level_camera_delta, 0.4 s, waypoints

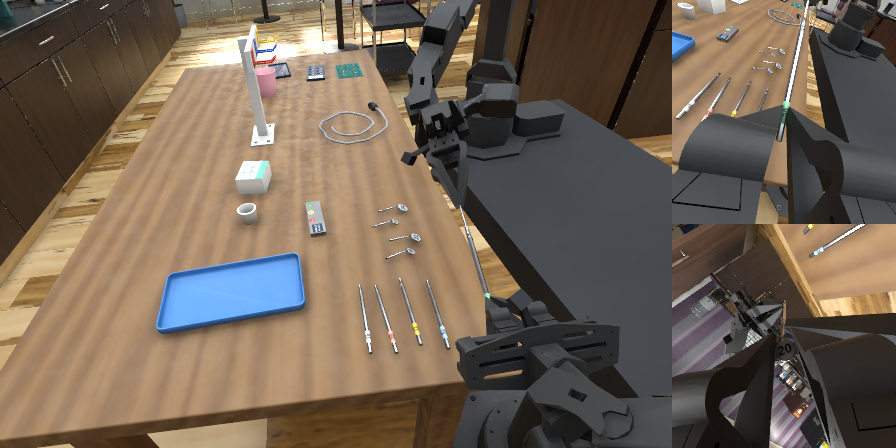R 143 322 423, 14 49 -86, 29 82 50, 16. L 159 390 292, -11 43 89, 99 -2 13, 5. Camera 1315, -5 64 76, 100 7 0

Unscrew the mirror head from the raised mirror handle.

R499499501500500501521 L496500496500499500496
